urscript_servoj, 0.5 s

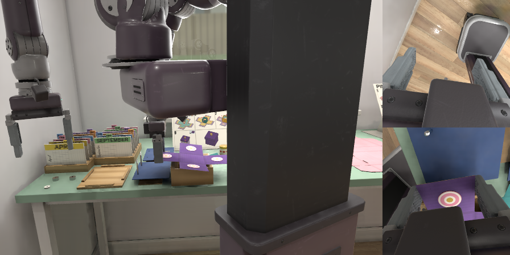R joints -39 59 22 86 0 14 -28, 369 61 89, 0 0 -100, 92 -39 0, 87. L joints 48 27 26 127 -25 0 -23, 232 382 206, 0 0 -100, 0 -100 0, 94. Torso joints 829. Base. Camera -424 314 375, 88 -42 -23, -44 -90 -3
servoj([-0.6797, 1.0256, 0.3760, 1.5003, -0.0039, 0.2399, -0.4848]) # right
rq_move(18) # right
servoj([0.8411, 0.4774, 0.4473, 2.2133, -0.4436, 0.0034, -0.3976]) # left
rq_move(0) # left
set_torso([0.829])
set_base([0.000, 0.000, 0.0000])

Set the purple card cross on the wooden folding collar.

servoj([-0.6825, 1.0900, 0.3675, 1.4413, -0.0049, 0.2475, -0.4899]) # right
rq_move(0) # right
set_base([0.000, 0.000, -0.0001])
